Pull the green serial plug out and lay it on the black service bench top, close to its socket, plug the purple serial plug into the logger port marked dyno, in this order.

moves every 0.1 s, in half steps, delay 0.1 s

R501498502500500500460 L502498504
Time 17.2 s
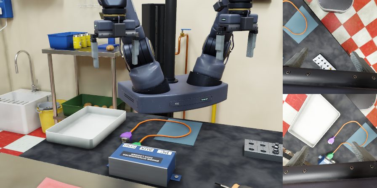C518 R482539450500600500591500541110e471460525 L574535461500600500591500542110e596465535

R506506490500506500460
R513518469500516500460 L501498502
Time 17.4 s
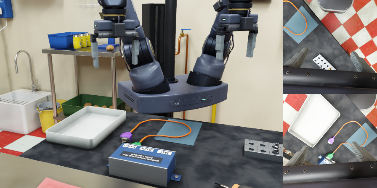C518 R482539450500600500591500541110e471460525 L574535461500600500591500542110e596465535

R522532446500526500500
R529542429498534501500
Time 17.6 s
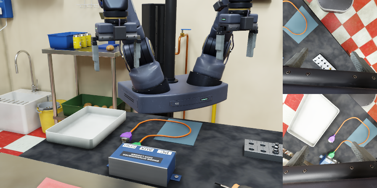C518 R484541446500600501594500534108e471460521 L574535461500600500591500542110e596465535

R531544421498538501460
R530544419498540501462
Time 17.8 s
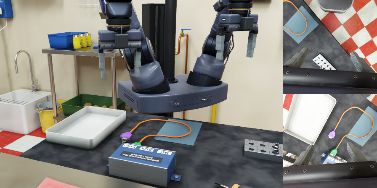C518 R488547435500600500598500518072e472463507 L574535461500600500591500542110e596465535

R529548424497540499500
R529554426497540499500
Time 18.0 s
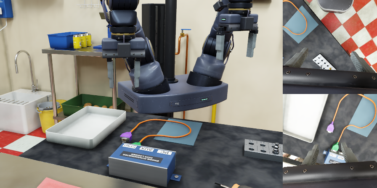C518 R490551429500600501600500507050e472465503 L574535461500600500591500542110e596465535

R527564434498540501500
R523574443498538501500
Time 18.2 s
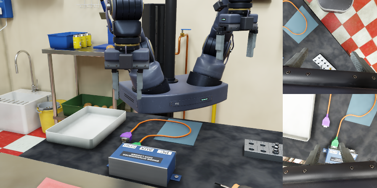C518 R494559419500600500599500489048e475470489 L574535461500600500591500542110e596465535

R517574460498536501500
R510568472499532498500
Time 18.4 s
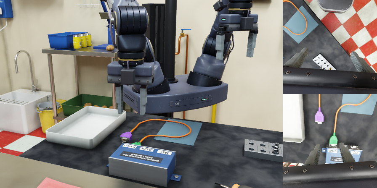C518 R496568414500600500597501476048e478474482 L574535461500600500591500542110e596465535

R506548486499522498500
R503520496
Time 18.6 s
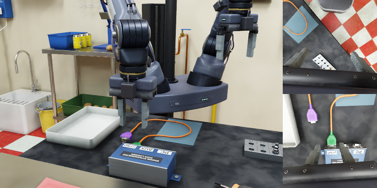C518 R496574412500600501594500467048e479477479 L574535461500600500591500542110e596465535

hold
hold
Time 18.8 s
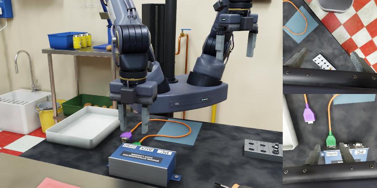C518 R496574412500600500594500466048e479477478 L574535461500600500591500542110e596465535

hold
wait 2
R500496504
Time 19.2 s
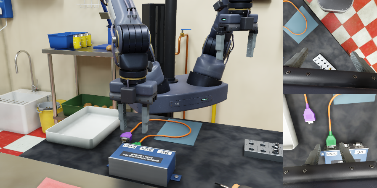C518 R496574412500600500594500467048e479477479 L574535461500600500591500542110e596465535

hold
hold
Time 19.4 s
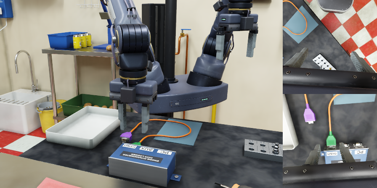C518 R496574412500600500594500467048e479477479 L574535461500600500591500542110e596465535

R502500504
R503514501498502501500
R506532499
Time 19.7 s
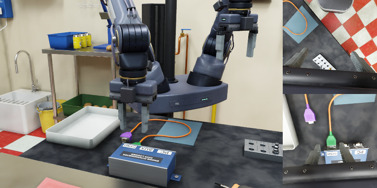C518 R496574412500600500594500466048e479477478 L574535461500600500591500542110e596465535

R505546497500502500500
R504550500500502500500
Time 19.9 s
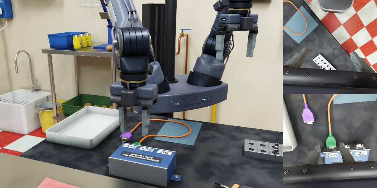C518 R497577412500600500594500466048e479478477 L574535461500600500591500542110e596465535

R503542501
R502530504
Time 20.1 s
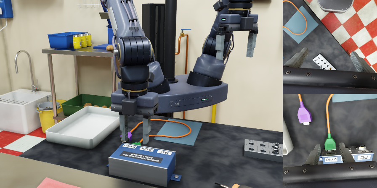C518 R497584412500600500594500465048e480481474 L574535461500600500591500542110e596465535

R501514502
hold
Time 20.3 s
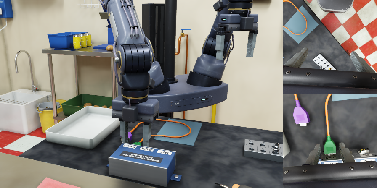C518 R497587412500600500594500465048e480482473 L574535461500600500591500542110e596465535

hold
R499496503500500500460
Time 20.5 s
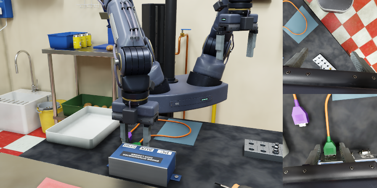C518 R497587412500600500594500465048e480482473 L574535461500600500591500542110e596465535

R500496504500500500460
R502498504500500500460
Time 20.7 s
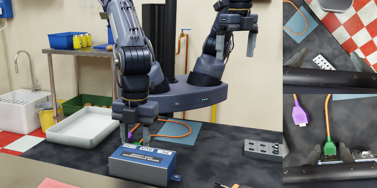C518 R497587412500600500594500465048e480482473 L574535461500600500591500542110e596465535

hold
R501498502
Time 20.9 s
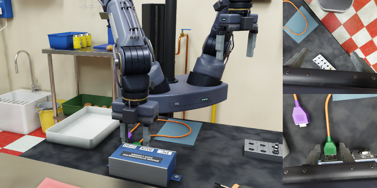C518 R497587412500600500594500465034e480482473 L574535461500600500591500542110e596465535

R501498502500500500466
hold
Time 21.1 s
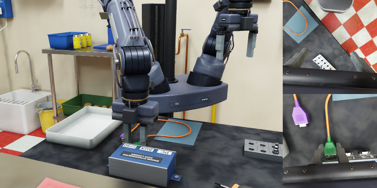C518 R497587412500600500594500465030e480482473 L574535461500600500591500542110e596465535

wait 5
R503498505
R504496512502500499500
R506496517
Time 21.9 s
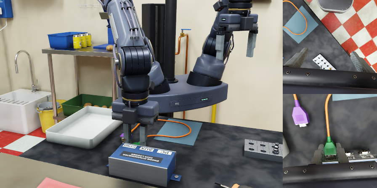C518 R497587412500600500594500465030e480482473 L574535461500600500591500542110e596465535

R508496520504500498500
R511496526 L501498506
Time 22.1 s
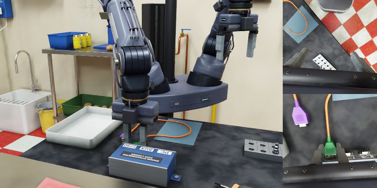C518 R497587412500600499594500465030e480481474 L574535460500600501591500542110e596465535

R512496532
R512496532503500501500
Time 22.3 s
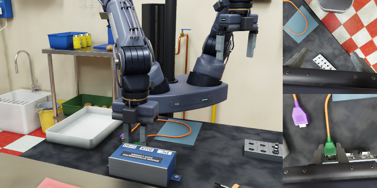C518 R498587413500600500594500465030e480480474 L574535460500600500591500542110e596465535

R506498517
R504500507498500501500
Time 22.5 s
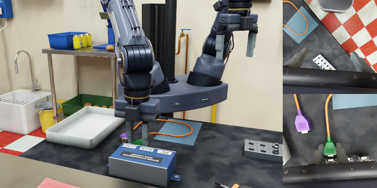C518 R499587416500600500594500465030e480479475 L574535461500600500591500542110e596465535

hold
R501498502
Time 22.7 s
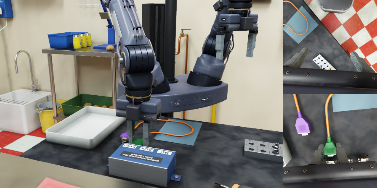C518 R499587417500600500594500465030e480479475 L574535461500600500591500542110e596465535

L502498504
R504498503
R519498497
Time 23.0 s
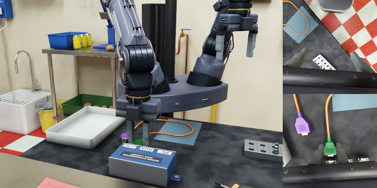C518 R499587417500600500594500465030e480479475 L574535461500600500591500542110e596465535

R538498491
R554502488
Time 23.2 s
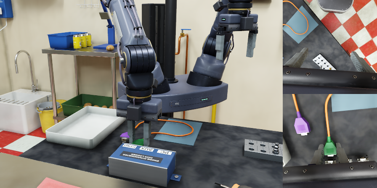C518 R502587416500600500594500465030e482480474 L574535461500600500591500542110e596465535

R558508486
R538516491
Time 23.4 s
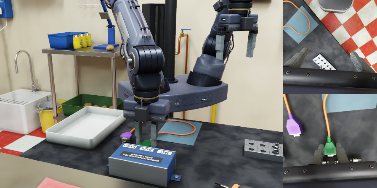C518 R508588414500600500594500465030e486482472 L574535461500600500591500542110e596465535

R517520498
R504514500
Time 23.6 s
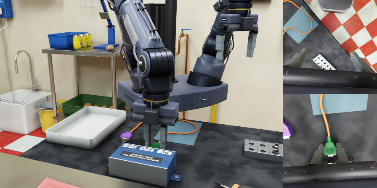C518 R511590413500600500594500465030e487483470 L574535461500600500591500542110e596465535

hold
R501502502
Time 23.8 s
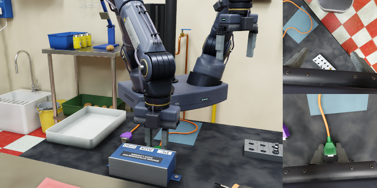C518 R511591413500600500594500465030e487483470 L574535461500600500591500542110e596465535

hold
R501502502500500500518
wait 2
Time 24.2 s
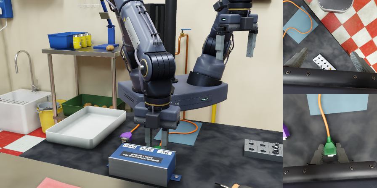C518 R511591413500600500594500465030e487483470 L574535461500600500591500542110e596465535

hold
hold
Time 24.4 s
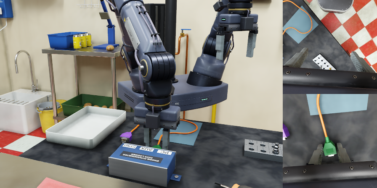C518 R511591413500600500594500465048e487484470 L574535461500600500591500542110e596465535

hold
hold
hold
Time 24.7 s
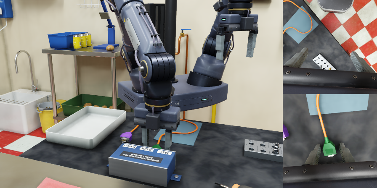C518 R511591413500600500594500465048e487483470 L574535461500600500591500542110e596465535

R500476504e490494507
R497456506
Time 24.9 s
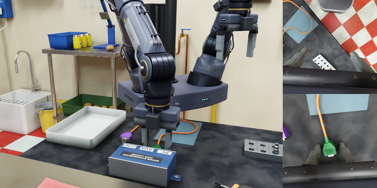C518 R511590413500600500594500465048e486483470 L574535461500600500591500542110e596465535

R483446520
R471450535
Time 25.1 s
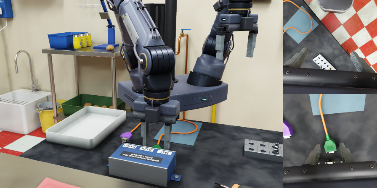C518 R510584415500600500594500465048e484480473 L574535461500600500591500542110e596465535

R453468553
R442490566500498500500
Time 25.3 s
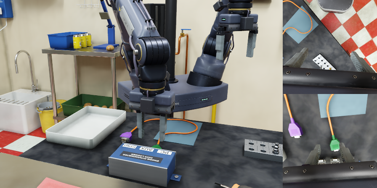C518 R505581420500600500594500465048e481476479 L574535461500600500591500542110e596465535

R439502570
R440504567
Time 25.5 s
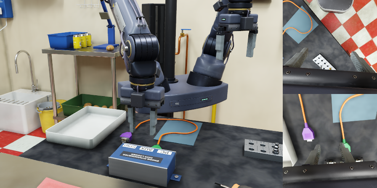C518 R500581425500600500594500466048e479474482 L574535461500600500591500542110e596465535

R448502556
R462500544500498500500
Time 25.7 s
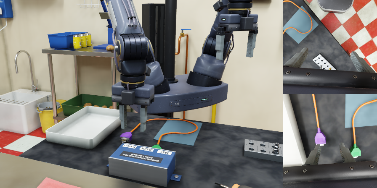C518 R493581433500600500594500466048e475470489 L574535461500600500591500542110e596465535

R482500525
hold
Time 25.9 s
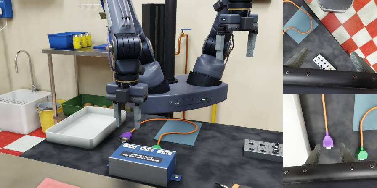C518 R490582436500600499594499467048e475470491 L574535461500600500591500542110e596465535

hold
R501498502
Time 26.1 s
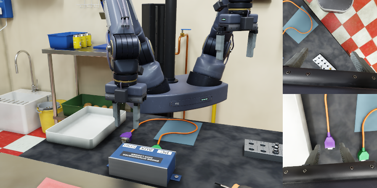C518 R490582436500600500594500467048e474470491 L574535461500600500591500542110e596465535

R499500503
R499518503
R501536502
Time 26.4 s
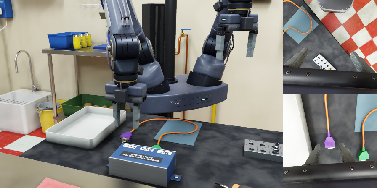C518 R490582436500600500594500467048e474470490 L574535461500600500591500542110e596465535

R501542502
R501534502
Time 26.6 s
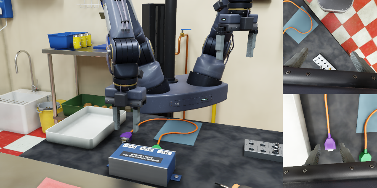C518 R490587436500600500594500467048e475472487 L574535461500600500591500542110e596465535

R499518503
R501506502
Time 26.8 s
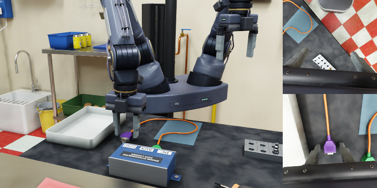C518 R490590436500600500594500467048e475473486 L574535461500600500591500542110e596465535

hold
R502498504500500500460
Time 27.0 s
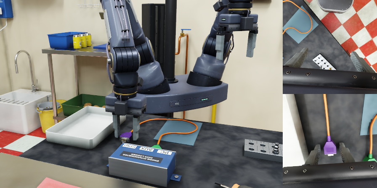C518 R490591436500600500594500466048e475473485 L574535461500600500591500542110e596465535

R501498502500500500460
R501498502500500500460
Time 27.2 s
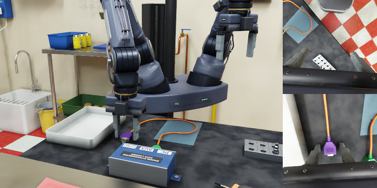C518 R490591436500600500594500466048e475473485 L574535461500600500591500542110e596465535

R501498502500500500460
R501496502500500500469
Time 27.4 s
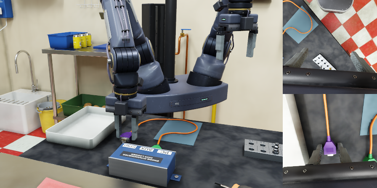C518 R490591436500600500594500467030e475473485 L574535461500600500591500542110e596465535

hold
hold
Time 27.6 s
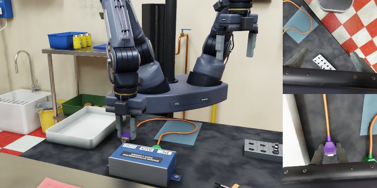C518 R490591436500600500594500467030e475473485 L574535461500600500591500542110e596465535

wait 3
R506482495
R515468481498502501500
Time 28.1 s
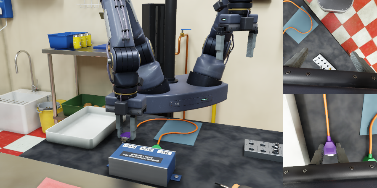C518 R490590436500600500594500466030e475473486 L574535461500600500591500542110e596465535

R530472458
R541488440500502500500
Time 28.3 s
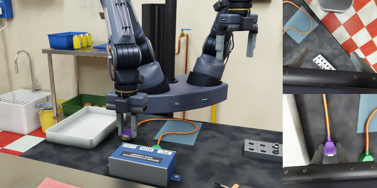C518 R492587433500600499594500466030e476473485 L574535461500600500591500542110e596465535

R539500428
R529502429500502500500
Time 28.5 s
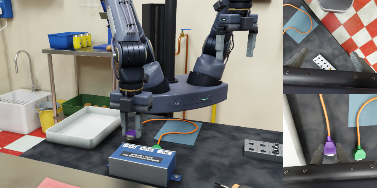C518 R495586427500600500594500465030e478474482 L574535461500600500591500542110e596465535

R510500445
R499500462
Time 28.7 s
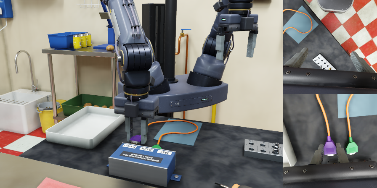C518 R499587418500600500594500465030e480479476 L574535461500600500591500542110e596465535

R495500482
hold
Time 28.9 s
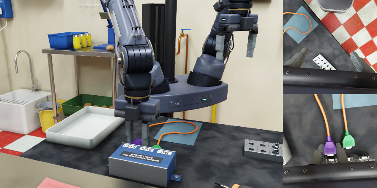C518 R498587415500600500594500465030e480480475 L574535461500600500591500542110e596465535

hold
R501496502
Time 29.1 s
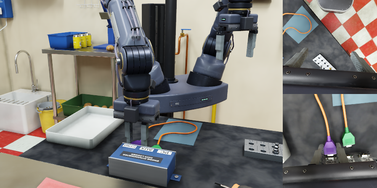C518 R498587414500600500594500465030e480480474 L574535461500600500591500542110e596465535

hold
R499498498
R500498496
